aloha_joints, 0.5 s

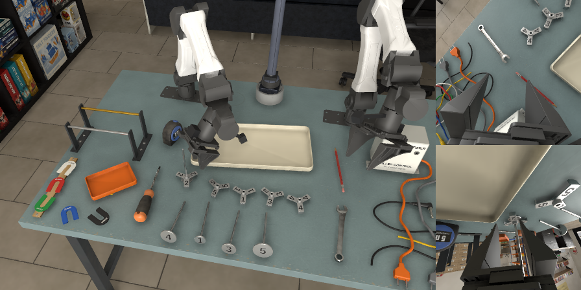R joints 35 22 98 54 125 78, 404 -136 40, 40 -42 -82, 71 70 -2, 43. L joints -15 -18 128 46 74 116, 374 295 133, 46 -17 -87, -73 -63 -27, 75. Camera 1097 144 855, -67 -22 -71, -27 96 -3
[-0.260, -0.313, 2.226, 0.796, 1.287, 2.022, 1.00, 0.608, 0.382, 1.717, 0.938, 2.180, 1.359, 0.57]

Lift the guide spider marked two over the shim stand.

[-0.260, -0.313, 2.226, 0.796, 1.287, 2.022, 1.00, 0.595, 0.370, 1.749, 0.870, 2.193, 1.298, 0.47]
